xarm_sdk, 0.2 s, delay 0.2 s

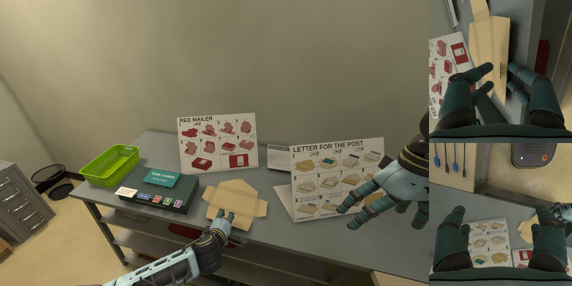R 362 -352 1102, 0 0 -100, 0 100 0, 112, tips 19 -66 131, 19 66 131, -19 66 131, -19 -66 131. L 529 -50 829, 77 -29 -57, -54 20 -82, 23, tips 19 20 131, 19 -20 131, -19 -20 131, -19 20 131. Base. Head -1 32. Camera 142 -3 1425, 84 -1 -53, -1 -100 0
right.set_servo_cartesian([362.4, -351.5, 1101.7, 179.9, -0.1, -180.0])
right.set_gripper_position(850)
right.move_thumb(18.6, -65.8, 131.2)
right.move_index(18.6, 65.7, 131.2)
right.move_middle(-18.6, 65.7, 131.2)
right.move_ring(-18.6, -65.7, 131.2)
left.set_servo_cartesian([529.3, -49.7, 828.6, -125.1, -0.1, -110.5])
left.set_gripper_position(175)
left.move_thumb(18.6, 19.5, 130.8)
left.move_index(18.6, -19.6, 131.4)
left.move_middle(-18.6, -20.0, 130.7)
left.move_ring(-18.6, 20.1, 131.3)
base.move(0.0, 0.0, 0.0)
head.move(-0.5, 32.2)

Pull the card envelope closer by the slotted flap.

right.set_servo_cartesian([362.3, -351.4, 1101.7, 179.9, -0.1, -179.9])
left.set_servo_cartesian([529.1, -49.5, 828.2, -125.1, -0.1, -110.5])
left.set_gripper_position(68)
left.move_thumb(18.6, 12.3, 131.4)
left.move_index(18.6, -11.3, 131.4)
left.move_middle(-18.6, -13.1, 131.2)
left.move_ring(-18.6, 11.6, 131.3)
